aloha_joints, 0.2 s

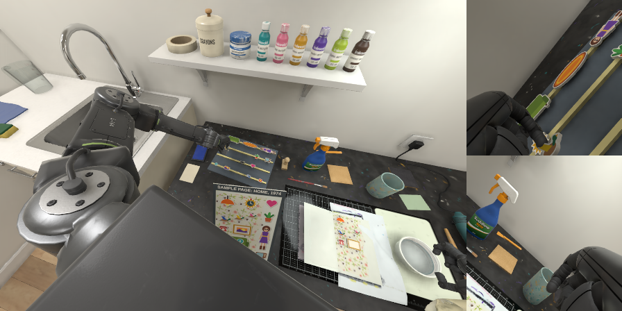R joints -50 52 41 130 70 -40 -9, 378 -378 235, 28 9 -96, 91 28 30, 22, tips 14 15 90, 14 63 92, 6 37 62, -8 34 55, -18 33 50. L joints 75 61 -119 96 22 -31 85, 506 328 66, 0 0 -100, -100 0 0, 4, tips 14 -27 90, 15 -49 91, 6 -38 53, -9 -35 47, -18 -35 43. Torso joints 798. Base. Head 31 54. Camera 113 39 698, 50 30 -81, 52 -85 0
[1.305, 1.066, -2.080, 1.682, 0.382, -0.546, 1.479, 0.05, 0.014, -0.027, 0.090, 0.015, -0.049, 0.091, 0.006, -0.038, 0.053, -0.009, -0.035, 0.047, -0.018, -0.035, 0.043, -0.872, 0.908, 0.717, 2.264, 1.222, -0.696, -0.160, 0.27, 0.014, 0.015, 0.090, 0.014, 0.063, 0.092, 0.006, 0.037, 0.062, -0.008, 0.034, 0.055, -0.018, 0.033, 0.050, 0.798, 0.000, 0.000, 0.000, 0.549, 0.950]

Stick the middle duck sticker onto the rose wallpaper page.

[1.279, 0.908, -1.982, 1.753, 0.425, -0.889, 1.670, 0.00, 0.015, -0.032, 0.088, 0.016, -0.043, 0.088, 0.006, -0.037, 0.053, -0.009, -0.036, 0.047, -0.018, -0.034, 0.043, -0.871, 0.908, 0.716, 2.263, 1.222, -0.695, -0.160, 0.28, 0.014, 0.015, 0.090, 0.014, 0.063, 0.092, 0.006, 0.037, 0.062, -0.008, 0.034, 0.055, -0.018, 0.033, 0.050, 0.798, 0.000, 0.000, 0.000, 0.548, 0.949]
